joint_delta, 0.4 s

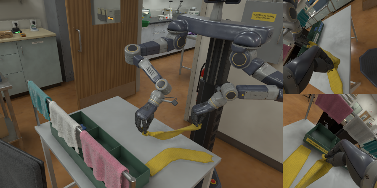R joints 12 77 -108 86 -149 68 -86, 547 11 158, 13 0 -99, 99 1 13, 0, tips 13 38 125, 24 47 125, 3 50 127, -13 47 122, -28 49 109. L joints 95 63 -127 134 51 -49 -8, 279 139 157, 0 -1 -100, -56 83 -1, 0, tips 13 -37 126, 17 -50 125, 4 -49 127, -13 -47 122, -28 -49 109. Torso joints 677. Base. Camera 1141 589 794, -62 -63 -46, -73 68 4

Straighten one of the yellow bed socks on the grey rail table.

R465487499474489502511500t504526490i496488495m501492496r500500500l500500500 L504555483483538555473500t504472489i502514495m501509496r500499500l500500500 B500500500
